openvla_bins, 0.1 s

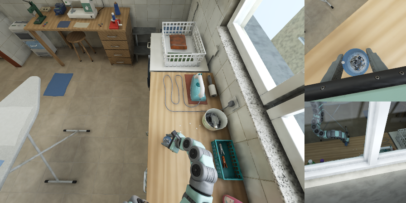R 94 265 811, -43 17 89, 51 -76 39, 56. Base. Camera 888, 0 -46 -89

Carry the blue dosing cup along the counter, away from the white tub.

129 131 123 127 129 130 119 128 128 128
